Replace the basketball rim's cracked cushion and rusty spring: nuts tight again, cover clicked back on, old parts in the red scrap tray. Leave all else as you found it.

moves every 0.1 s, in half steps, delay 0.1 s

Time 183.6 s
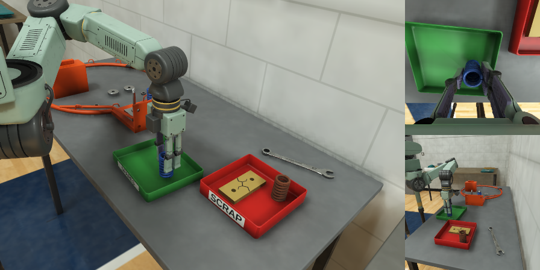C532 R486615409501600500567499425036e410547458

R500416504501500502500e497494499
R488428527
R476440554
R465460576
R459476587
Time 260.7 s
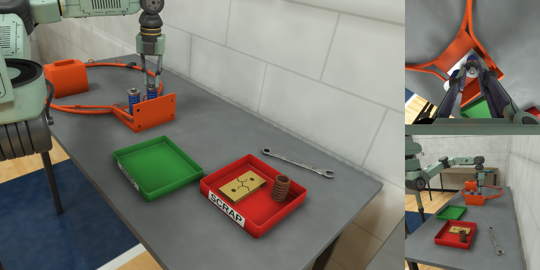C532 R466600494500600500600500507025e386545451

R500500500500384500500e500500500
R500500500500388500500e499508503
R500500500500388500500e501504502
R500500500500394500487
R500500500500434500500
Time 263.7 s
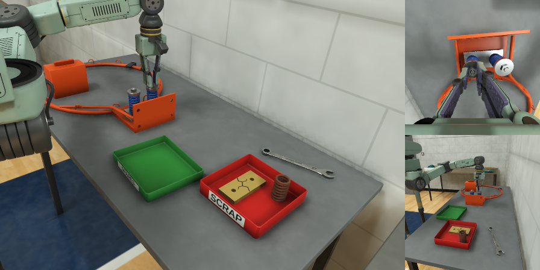C532 R466600494500600501414500449016e386555454

R501500497498616501500e499494498
R499500498498614501500
R499500498500612500500e501506502
R499500498500606500510
R499500498500568500509
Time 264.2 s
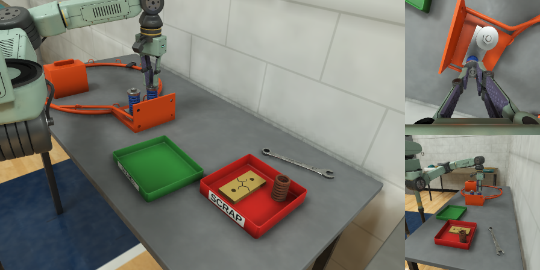C532 R466600494500600500415500552016e386556454

hold
hold
R500502500500492500500
R500502500500452500500
R500500500500408500500
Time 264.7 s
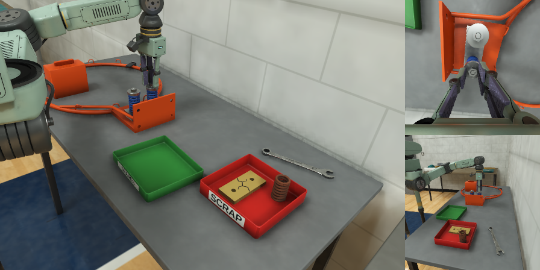C532 R466600494500600500422500562025e386557454

R500498500500388500500
R500498500500386500500
R498500501500386500500
R500500500500386500500
R500500500500388500500
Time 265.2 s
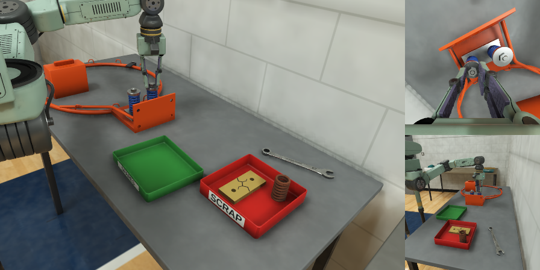C532 R466600494500600500407500462025e386552453

R500500500500388500500e500470489
R500500500499384498500
R500500500500384500500
R500500500500384500500e500498500
R502498499500384500500
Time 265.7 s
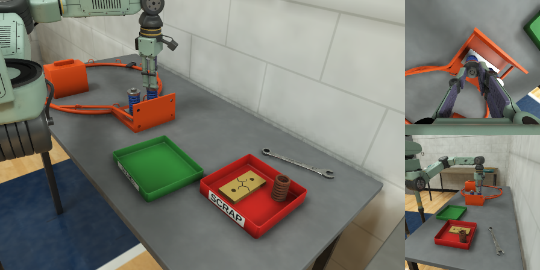C532 R466600494500600500490500400025e387544451

R500500500500386500500e498504501
R500500500500386500500e498504501
R500500500500384500500e499496498
R500500500500386500500e498504501
R500500500500388500500
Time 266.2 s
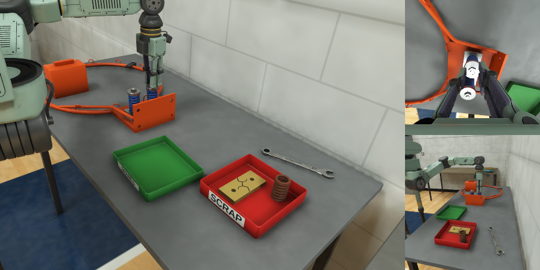C532 R466600494500600500584500445025e387544451

R500500500500384500500e500500500
R500500500500386500500e501504502
R500500500500386500500
R500500500500384500500e500502500
R500500500500386500500e499506503
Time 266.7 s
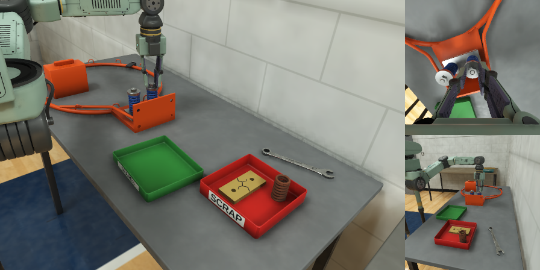C532 R466600494500600500587500549025e387544450

R500502500500384500500e500510504
R500498500500394500487e502506504
R500500500500432500500
hold
hold
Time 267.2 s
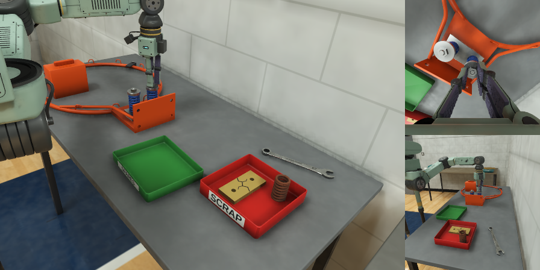C532 R466600494500600500522500598017e386545451

hold
R500500500500500500500
R500500500500500500493
R500500500500500500504
hold
